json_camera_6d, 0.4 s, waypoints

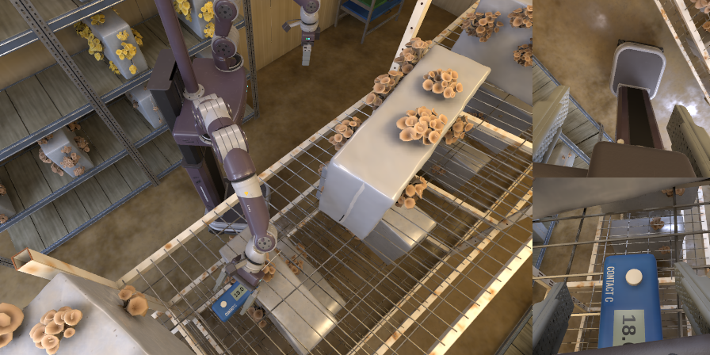R -104 355 901, -46 85 26, -79 -52 32, 94. L 167 -517 1275, 3 48 88, -9 87 -48, 94. Camera 2235, -3 -48 -87
{"right": {"position": [-0.104, 0.355, 0.901], "rotation": [-0.409, 0.060, -0.911, -0.790, -0.522, 0.320], "gripper": 0.094}, "left": {"position": [0.167, -0.517, 1.275], "rotation": [0.996, 0.062, -0.071, -0.088, 0.874, -0.479], "gripper": 0.094}}

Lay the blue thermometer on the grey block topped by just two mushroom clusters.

{"right": {"position": [-0.102, 0.376, 0.936], "rotation": [-0.405, 0.056, -0.913, -0.791, -0.523, 0.319], "gripper": 0.094}, "left": {"position": [0.166, -0.516, 1.274], "rotation": [0.995, 0.061, -0.072, -0.089, 0.873, -0.479], "gripper": 0.094}}
